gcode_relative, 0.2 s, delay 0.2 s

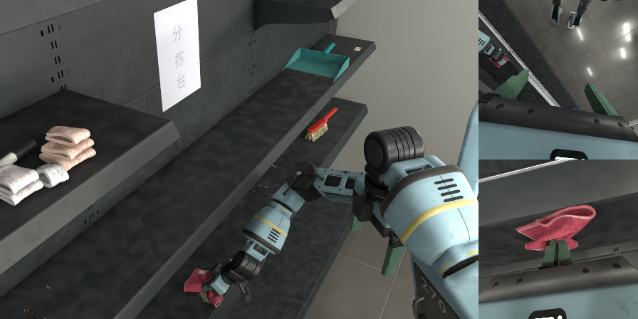R 547 -499 775, 49 -43 -76, 67 75 1, 4. L 325 -20 1347, 0 0 -100, 0 100 0, 110. Camera 735 515 1949, -23 -80 -55, -96 27 1

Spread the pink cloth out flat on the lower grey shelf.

T1 G91 G1 X-0.7 Y0.9 Z7.9 A0.0 B0.0 C0.0 S2.8
